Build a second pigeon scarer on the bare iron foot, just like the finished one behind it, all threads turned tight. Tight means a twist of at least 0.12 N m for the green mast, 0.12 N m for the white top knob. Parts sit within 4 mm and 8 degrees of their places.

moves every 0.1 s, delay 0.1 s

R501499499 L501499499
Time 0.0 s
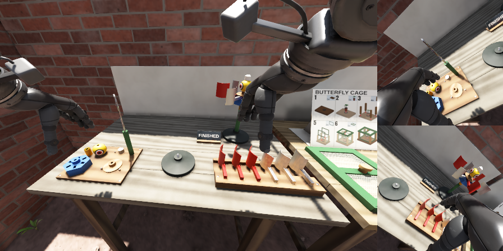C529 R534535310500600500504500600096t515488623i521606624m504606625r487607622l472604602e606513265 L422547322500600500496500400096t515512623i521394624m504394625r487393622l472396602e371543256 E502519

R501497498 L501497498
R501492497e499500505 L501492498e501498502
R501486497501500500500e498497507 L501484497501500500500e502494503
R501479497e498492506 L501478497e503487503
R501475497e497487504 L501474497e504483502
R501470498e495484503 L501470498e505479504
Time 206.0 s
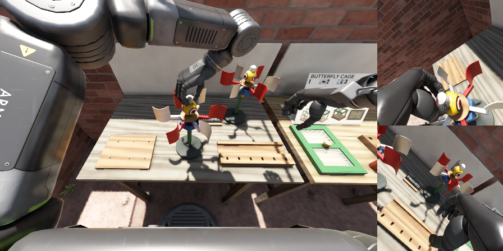C550 R583574320500600500484500599046t515516624i520577625m504577625r487578622l472580609e637550241 L500570341497600504600503498018t517471624i521438626m504440625r488446622l472443609e458511306 E500550

L499502500500566499500e455480491
L500502500500567500500
L500502500500567500500
L500502500500567500500
L500502500500566500500
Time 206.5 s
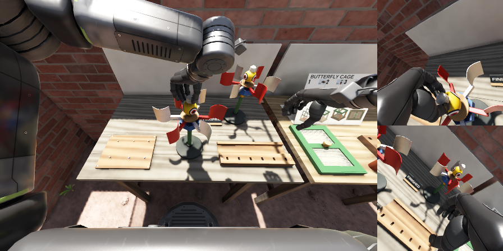C550 R583574320500600500484500599046t515516624i520577625m504577625r487578622l472580609e637551241 L501570342502600505549503413018t516472624i521438626m504439625r488446622l472443609e435507305 E500550

L500502499500566500500
L500502499500564500500t500485496i500512496
L500502499500560500500
L500502500500556499500e469533499
L500502499500553499500
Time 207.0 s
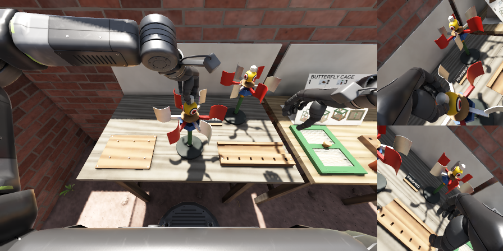C550 R584574320500600500484500599046t515516624i520577625m504577625r487578622l472580609e638551240 L502570341504600500452502412018t515472624i521438626m504439625r488446622l472443609e410520304 E500550

L500502499500552499500e491543510
L500502499500551499500e505558519
L500502500499554499500e519561523
L499502500499559500500
L500502499499563500500
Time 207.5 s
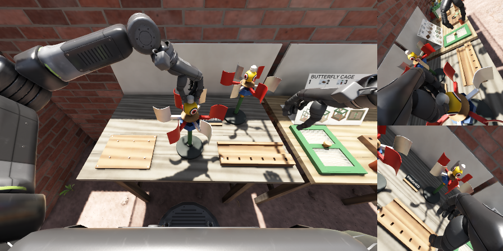C550 R584574320500600500484500599046t515516624i520577625m504577625r487578622l472580609e638551240 L502570341503600497403502476018t515472625i521439626m504440625r488446622l472443609e407541309 E500550

L500502498500566500500e553512519
L500502498499567499500e561500517
L499502499499567499500e564487512
L499502499499558500500e559479507
L499502499500546500500e545477501
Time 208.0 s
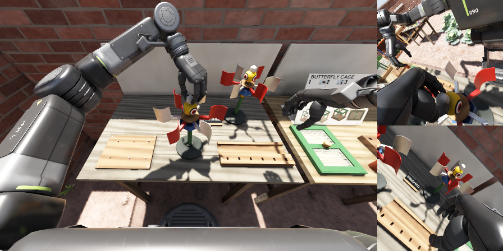C550 R584575320500600500484500599046t515516624i520577625m504577625r487578622l472580609e637551240 L501570341499600495429503570018t516473625i521439626m504440625r488446622l472443609e431546317 E500550

L499502499500534500500e535479499
L499502499500529500500e530471495
L500502498500529500500t498484496i499510497e532460490
L500502499500527500500e534454485
L500502499500524500500e537456482
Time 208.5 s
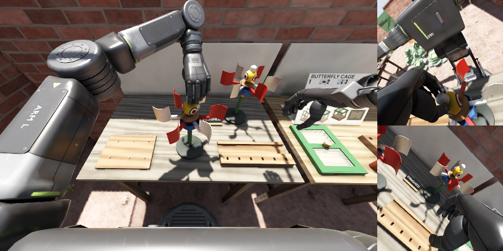C550 R584574320500600500484500599046t515516624i520577625m504577625r487578622l472580609e637550240 L501570340497600496481503598018t516473625i521439626m504440625r488446622l472443609e448532316 E500550

L500502499500521500500e540462479
L499502499500515500500e531474483
hold
hold
hold
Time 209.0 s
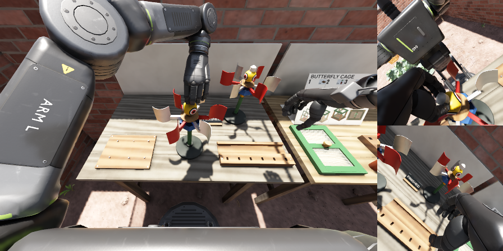C550 R584575320500600500484500599046t515516624i520577625m504577625r487578622l472580609e637551241 L501570341495600497510503599018t516473625i521439626m504440625r488446622l472443609e461517309 E500550

hold
L499499499
hold
hold
L499500499
L499499499
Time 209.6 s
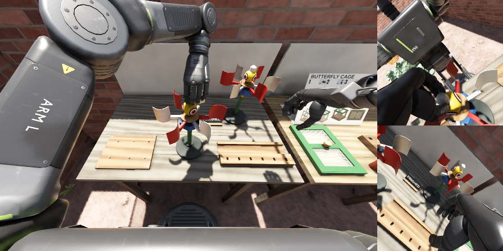C550 R583574320500600500484500599046t515516624i520577625m504577625r487578622l472580609e637551240 L501570341496600497510503599018t515472625i521438626m504439625r488446622l472443609e461517309 E500550

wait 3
L499501499500499500500t499489497i499508497m500503498
L500502499500498500500t500496499i500503499m500501499
L500502499500497500500t500501500i500499500m500499500r500499500l500499500e496505503
L500502499500494500500t500501500i500499500r500498500l500498500e492506504
L500502499500485500500t500502500i500498500m500498500r500497500l500497500e483506506
L500501499500474500500t500502500i500498500m500497500r500497500l500497500e472506507
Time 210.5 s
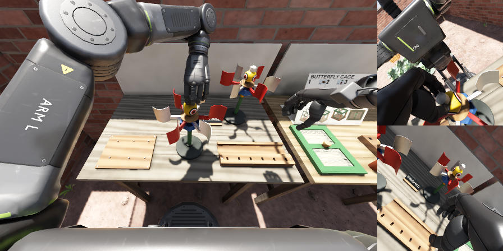C550 R583575320500600500484500599046t515516624i520577625m504577625r487578622l472580609e637551241 L501571341495600497506503600022t515474625i521437626m504438625r488445622l472442609e459518310 E500550

L499499500500457500500t500505500i500493500m500493500r500493500l500493500e451509509
L498499500500444500500t500503500r500491500l499489500e432515508
L498499500500436499500t500500499i500496499r500491500l500490500e420520504
L498498500501434499500r500493500l501493500e420524498
L499497500501433499500t500498500i500501500l501497500
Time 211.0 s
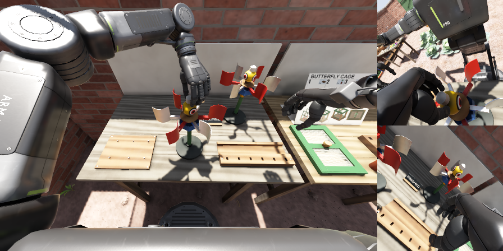C550 R583575320500600500484500599046t515516624i520577625m504577625r487578622l472580609e637550240 L501571341497600495441502581032t515478625i521430626m504431625r488435622l471431609e435523313 E500550

L500497500501432499500
L501497499501435499500
L500498499501437499500
L499499499500442499500e491443463
L499499499500445499500
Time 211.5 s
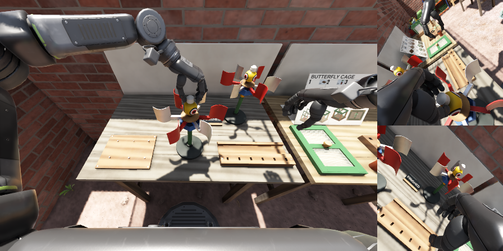C550 R584574320500600500484500599046t515516624i520577625m504577625r487578622l472580609e637551240 L502571341502600496401502489031t515476625i521431626m504431625r488431622l472428609e411518303 E500550

L499499499501448500500
L500499499501448500500e569418444
L499499499501448500500t501498499e595424434
L497499500501449500500
L496498501501450501500t501499500e587471450
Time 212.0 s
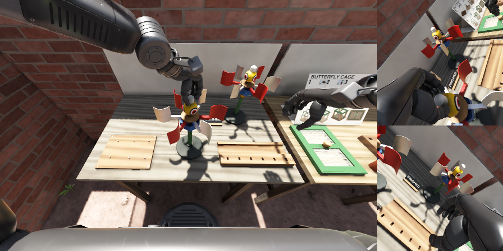C550 R584574320500600500484500599046t515516624i520577625m504577625r487578622l472580609e638551240 L503571341505600499443502418030t515476624i521431626m504431625r488431622l472428609e431485281 E500550

L496499502500450501500e562491471
L496499502500446500500t500501500e539503494
L496500502500440500500e527511514
L498499501501435500500e520520533
L500500500501433500500e515530548
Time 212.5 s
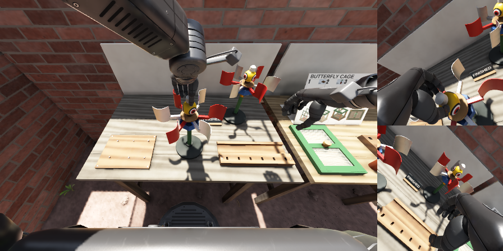C550 R583574320500600500484500599046t515516624i520577625m504577625r487578622l472580609e637550241 L501571342503600503523502403030t515476624i521431626m504431625r488431622l472428609e458479270 E500550

L501500499500433500500e512540557
L501500499499434500500e509549560
L500500499499434500500e507557560
L499501498499434500500e504563555
L497501499499443500500e505554541
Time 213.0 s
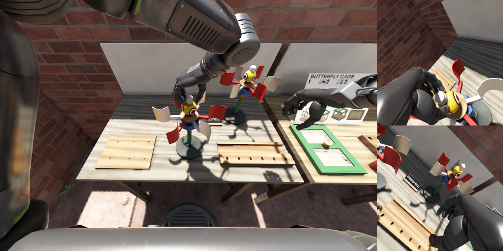C550 R583575320500600500484500599046t515516624i520577625m504577625r487578622l472580609e637550241 L501570341498600505596503473030t515476624i521431626m504431625r488431622l472428609e463497294 E500550

L497501499499455500500e511533520
L498500499499473500500
L499499498500487500500
hold
hold
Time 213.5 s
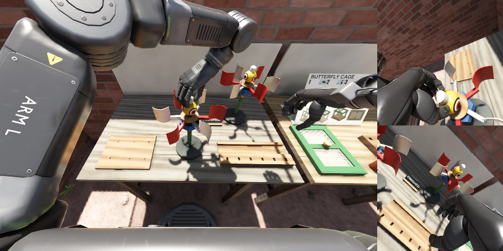C550 R583575320500600500484500599046t515516624i520577625m504577625r487578622l472580609e637551240 L501571341495600503593504536030t515476624i521431626m504431625r488431622l472428609e466511303 E500550

hold
hold
L498499499500501499500i500503499m500501500r500502500l500502500
L497499498500502499500t500496500i500506499m500505500r500505500l500505500
L497499498500503500500i500506500r500505500
